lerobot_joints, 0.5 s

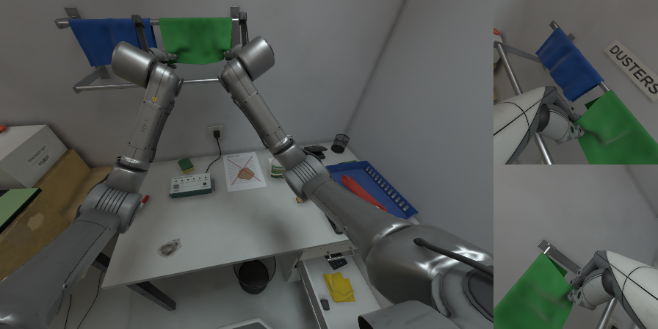R joints 60 13 -15 90 -4 -73 122, 853 -96 1325, 76 63 -17, 61 -78 -15, 0, tips 18 45 134, 25 54 136, 6 51 135, -11 52 131. L joints 60 13 -15 89 -2 -70 120, 859 93 1323, 74 -65 -17, -63 -76 15, 0, tips 17 -44 135, 27 -55 136, 7 -56 136, -11 -51 131. Torso joints 771. Base. Head -11 43. Camera 138 -16 1475, 71 -15 -68, -20 -98 0
{"right_j1.pos": 60.3, "right_j2.pos": 12.7, "right_j3.pos": -15.3, "right_j4.pos": 90.3, "right_j5.pos": -3.6, "right_j6.pos": -72.8, "right_j7.pos": 121.5, "right_grip.pos": 0, "right_thumb_x.pos": 17.5, "right_thumb_y.pos": 44.5, "right_thumb_z.pos": 134.4, "right_index_x.pos": 25.4, "right_index_y.pos": 54.2, "right_index_z.pos": 135.7, "right_middle_x.pos": 5.7, "right_middle_y.pos": 51.3, "right_middle_z.pos": 135.5, "right_ring_x.pos": -11.1, "right_ring_y.pos": 51.8, "right_ring_z.pos": 130.9, "left_j1.pos": 60.3, "left_j2.pos": 12.8, "left_j3.pos": -14.8, "left_j4.pos": 89.2, "left_j5.pos": -1.9, "left_j6.pos": -70.4, "left_j7.pos": 120.4, "left_grip.pos": 0, "left_thumb_x.pos": 17.3, "left_thumb_y.pos": -43.8, "left_thumb_z.pos": 135.2, "left_index_x.pos": 27.4, "left_index_y.pos": -54.6, "left_index_z.pos": 135.8, "left_middle_x.pos": 6.7, "left_middle_y.pos": -55.9, "left_middle_z.pos": 136.1, "left_ring_x.pos": -11.1, "left_ring_y.pos": -51.3, "left_ring_z.pos": 130.9, "t1.pos": 771.2, "forward.pos": 0.0, "left.pos": 0.0, "turn_left.pos": 0.0, "pan.pos": -11.5, "tilt.pos": 42.9}

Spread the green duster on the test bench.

{"right_j1.pos": 59.0, "right_j2.pos": 13.0, "right_j3.pos": -15.4, "right_j4.pos": 97.8, "right_j5.pos": -2.6, "right_j6.pos": -79.6, "right_j7.pos": 121.0, "right_grip.pos": 0, "right_thumb_x.pos": 21.0, "right_thumb_y.pos": 74.9, "right_thumb_z.pos": 120.1, "right_index_x.pos": 19.8, "right_index_y.pos": 36.0, "right_index_z.pos": 127.6, "right_middle_x.pos": 5.6, "right_middle_y.pos": 41.6, "right_middle_z.pos": 130.1, "right_ring_x.pos": -11.1, "right_ring_y.pos": 51.7, "right_ring_z.pos": 130.9, "left_j1.pos": 58.9, "left_j2.pos": 13.1, "left_j3.pos": -14.9, "left_j4.pos": 97.5, "left_j5.pos": -1.0, "left_j6.pos": -78.0, "left_j7.pos": 119.7, "left_grip.pos": 0, "left_thumb_x.pos": 21.0, "left_thumb_y.pos": -76.0, "left_thumb_z.pos": 119.5, "left_index_x.pos": 20.2, "left_index_y.pos": -36.3, "left_index_z.pos": 127.9, "left_middle_x.pos": 5.7, "left_middle_y.pos": -45.2, "left_middle_z.pos": 130.3, "left_ring_x.pos": -11.1, "left_ring_y.pos": -52.1, "left_ring_z.pos": 130.8, "t1.pos": 771.7, "forward.pos": 0.0, "left.pos": 0.0, "turn_left.pos": 0.0, "pan.pos": -11.5, "tilt.pos": 42.9}
